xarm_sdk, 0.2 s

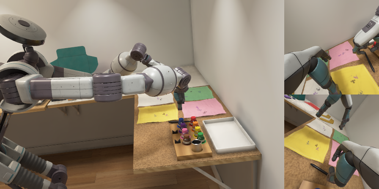R 895 -149 93, 1 0 -100, 38 93 1, 11, tips 24 36 133, 26 81 135, 8 54 93. L 854 47 187, 0 0 -100, -100 0 0, 119, tips 22 14 152, 30 -130 154, 6 -130 154. Base. Camera 414 -1594 759, 17 92 -34, 97 -23 -13
right.set_servo_cartesian([894.8, -149.1, 93.5, 179.6, 0.2, 157.7])
right.set_gripper_position(79)
right.move_thumb(24.4, 36.0, 133.0)
right.move_index(26.0, 80.6, 134.7)
right.move_middle(8.5, 54.2, 92.7)
left.set_servo_cartesian([854.1, 46.9, 187.4, -180.0, 0.0, -90.0])
left.set_gripper_position(850)
left.move_thumb(21.6, 13.5, 151.9)
left.move_index(29.9, -129.6, 153.6)
left.move_middle(5.8, -130.2, 154.5)
base.move(0.0, 0.0, 0.0)

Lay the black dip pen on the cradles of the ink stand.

right.set_servo_cartesian([889.5, -148.1, 84.5, 179.6, 0.2, 157.2])
right.set_gripper_position(67)
right.move_thumb(24.4, 37.1, 133.1)
right.move_index(26.0, 79.9, 134.9)
right.move_middle(8.5, 54.2, 91.7)
left.set_servo_cartesian([854.3, 46.9, 187.3, -180.0, 0.0, -90.0])
